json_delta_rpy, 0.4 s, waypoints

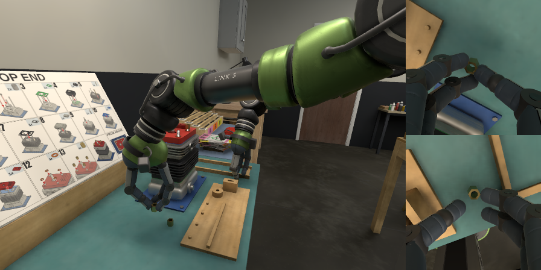R 371 -186 41, 3 -12 -99, -19 -98 11, 15, tips 0 -17 146, 12 16 147, -12 15 146. L 493 129 83, -12 -1 -99, 87 49 -11, 0, tips 0 9 144, 12 -13 147, -12 -1 143. Base. Camera 252 468 354, 35 -90 -27, -93 -37 4

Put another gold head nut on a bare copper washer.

{"right": {"position": {"x": 0.2, "y": -0.1, "z": -0.1}, "thumb": {"thumb_x": 0.0, "thumb_y": 0.1, "thumb_z": 0.0}, "index": {"index_x": 0.0, "index_y": 0.5, "index_z": -0.4}, "middle": {"middle_x": 0.0, "middle_y": -0.5, "middle_z": -0.6}}, "left": {"position": {"x": 23.8, "y": -38.0, "z": 132.7}, "rotation": {"roll": 0.3, "pitch": 0.1, "yaw": 7.7}, "thumb": {"thumb_x": 0.0, "thumb_y": -8.1, "thumb_z": -3.1}, "index": {"index_x": 0.0, "index_y": 15.0, "index_z": -6.1}, "middle": {"middle_x": 0.0, "middle_y": 1.7, "middle_z": -0.8}}, "base": {"forward": 0.0, "left": -0.1, "turn_left": 0.0}}
